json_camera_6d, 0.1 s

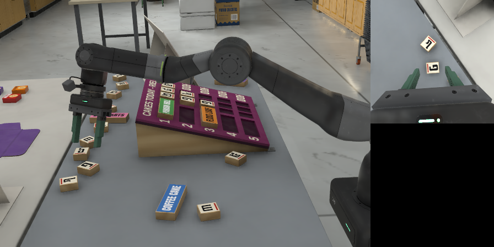R -268 46 1332, -13 99 7, -87 -15 47, 66. Base. Camera 1424, -5 -93 -38
{"arm": {"position": [-0.268, 0.046, 1.332], "rotation": [-0.473, 0.000, -0.881, -0.871, -0.152, 0.468], "gripper": 0.066}, "base": [0.000, 0.000, 0.000]}

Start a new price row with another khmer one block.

{"arm": {"position": [-0.270, 0.071, 1.339], "rotation": [-0.482, -0.020, -0.876, -0.865, -0.152, 0.479], "gripper": 0.066}, "base": [0.000, 0.000, 0.000]}
